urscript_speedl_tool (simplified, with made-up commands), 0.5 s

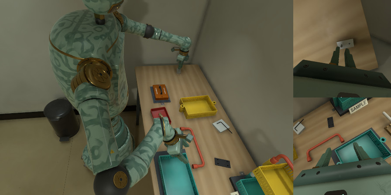R 225 719 343, 63 77 -13, -19 -1 -98, 69. L 322 802 1107, 1 100 -2, 55 1 83, 17. Base. Camera 861, 5 73 68, 100 -7 0

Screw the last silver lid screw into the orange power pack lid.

right: speedl(in_tool([0.000, 0.000, 0.000, 0.00, 0.00, 0.00]), a=5)
right: rq_move(95)
left: speedl(in_tool([0.003, -0.004, 0.044, 0.00, 0.00, -0.02]), a=5)
left: rq_move(216)
set_base([0.000, 0.000, 0.000])
